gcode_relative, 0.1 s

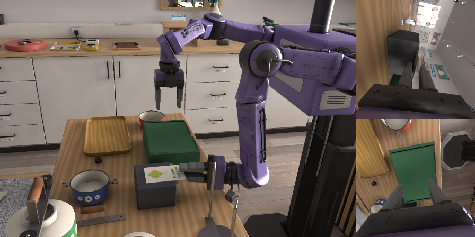R 565 10 191, 0 0 -100, -100 -4 0, 64. L 553 253 76, 99 -17 0, 0 0 100, 22. Base. Camera 705 1001 603, -16 -89 -42, -99 16 3

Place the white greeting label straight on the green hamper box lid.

T1 G91 G1 X-0.3 Y0.5 Z0.1 A0.0 B0.0 C0.0 S59.8
T2 G91 G1 X0.4 Y0.1 Z-0.3 A0.0 B0.0 C0.0 S18.1
